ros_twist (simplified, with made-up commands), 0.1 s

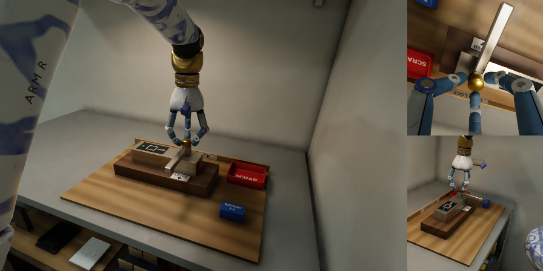R 568 -52 149, 0 0 -100, 30 95 0, 31, tips 0 -24 146, 21 12 146, -21 12 147. Camera 56 -186 411, 89 15 -43, 19 -98 4

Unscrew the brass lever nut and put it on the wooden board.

twist: {linear: {x: 0.000, y: 0.000, z: 0.000}, angular: {x: 0.00, y: 0.00, z: -1.99}}
gripper: {position: 0.031}
thumb: {thumb_x: 0.000, thumb_y: 0.000, thumb_z: 0.000}
index: {index_x: 0.000, index_y: 0.000, index_z: 0.000}
middle: {middle_x: 0.000, middle_y: 0.000, middle_z: 0.000}
